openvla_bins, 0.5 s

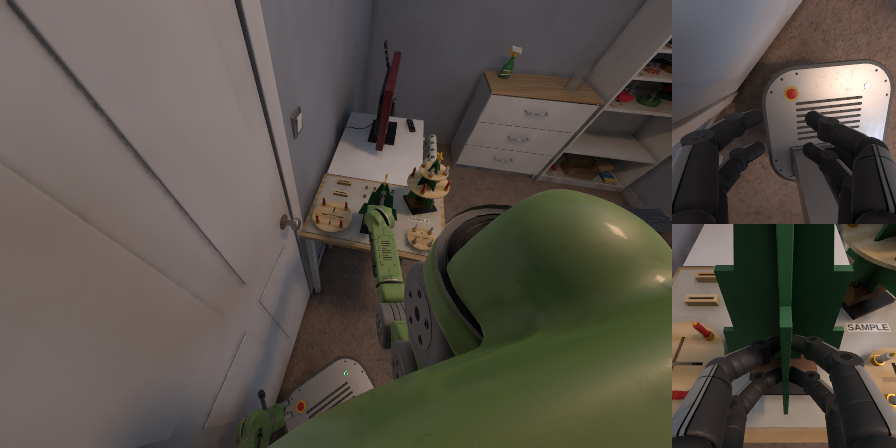R 179 -50 952, 18 -16 97, 97 17 -15, 0, tips 18 -6 145, 18 8 146, -18 8 145, -18 -7 146. L -213 702 838, 5 53 85, 91 -38 19, 39, tips 18 28 147, 18 -28 147, -18 -28 147, -18 28 147. Base. Head -31 53. Camera 1642, 0 -60 -80

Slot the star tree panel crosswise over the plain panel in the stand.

127 131 125 128 128 128 3 128 103 144 128 165 157 128 165 159 128 92 157 128 128 128 128 128 128 80 128 128 128 128 128 128 128 128 128 128 128 128 128 128 128 128 128
